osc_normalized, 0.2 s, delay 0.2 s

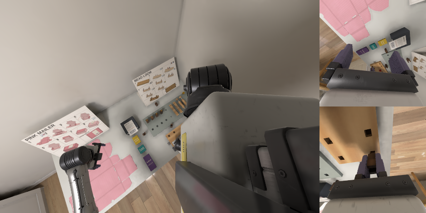R 26 -80 64, 0 0 -100, -63 78 0, 17. L 497 4 328, 0 0 -100, 0 -100 0, 94. Base. Head -86 69. Camera 164 -56 974, 3 -36 -93, -100 -7 0

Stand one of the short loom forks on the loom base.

[0.004, 0.000, -0.028, 0.000, 0.000, 0.000, 0.99, 0.000, 0.000, 0.000, 0.000, 0.000, 0.000, -1.00, 0.000, 0.000, 0.000, 0.000, 0.000]
